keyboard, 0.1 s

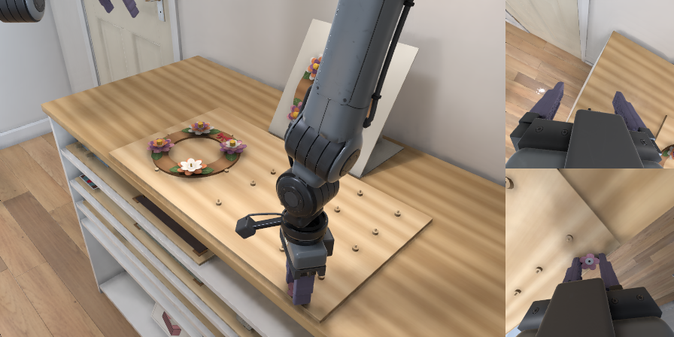R 77 587 503, 0 100 0, 18 0 -98, 35. L -409 390 1436, 22 89 39, 87 0 -49, 94. Base. Camera 612, 0 57 82, 100 0 0

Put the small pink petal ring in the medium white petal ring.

R> r8 w1 x2
